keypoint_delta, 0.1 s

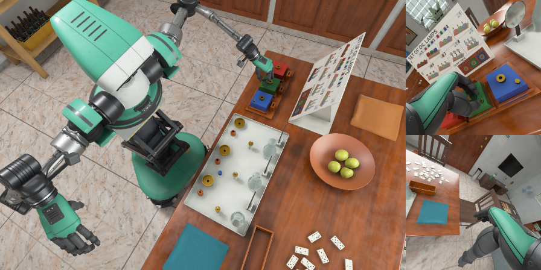R -378 657 97, 0 100 0, 53 0 -85, 96, tips 15 -12 123, 21 106 124, 4 106 125, -13 107 122, -28 104 102. L 207 993 828, 6 100 -3, -90 7 43, 10, tips 16 -34 125, 24 -59 125, 6 -58 126, -10 -43 56, -22 -41 51. Base. Camera 1092, -9 88 47, 99 10 0

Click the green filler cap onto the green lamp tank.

R500500500t500500500i500500500r500500500 L501505499507500498489501506t501485495i498507498m500508497r500500500l501501501 B500500500
